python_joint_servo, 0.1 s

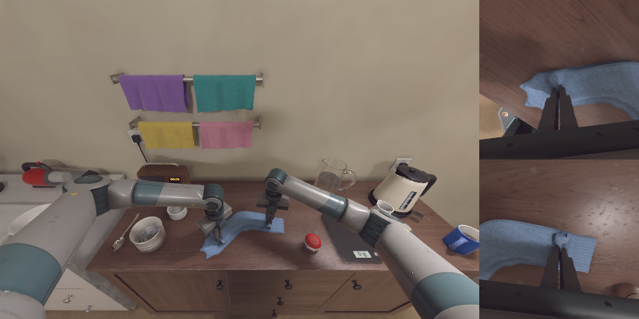R joints 56 28 -67 97 61 -98 69, 592 -138 132, 0 0 -100, -14 -99 0, 5. L joints 74 29 -99 111 -110 80 -49, 509 91 132, 0 0 -100, 71 -70 0, 4. Torso joints 752. Base. Head 0 35. Camera 145 0 802, 82 0 -58, 0 -100 0
right.servo_j([0.971, 0.495, -1.176, 1.697, 1.059, -1.705, 1.200])
right.gripper.move(0.005)
left.servo_j([1.296, 0.499, -1.730, 1.935, -1.911, 1.392, -0.859])
left.gripper.move(0.004)
torso.move(0.752)
base.move(0.000, 0.000, 0.000)
head.move(0.000, 0.610)

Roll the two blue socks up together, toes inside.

right.servo_j([0.966, 0.511, -1.173, 1.708, 1.061, -1.703, 1.195])
right.gripper.move(0.045)
left.servo_j([1.292, 0.510, -1.733, 1.956, -1.918, 1.393, -0.849])
left.gripper.move(0.044)
head.move(-0.002, 0.610)
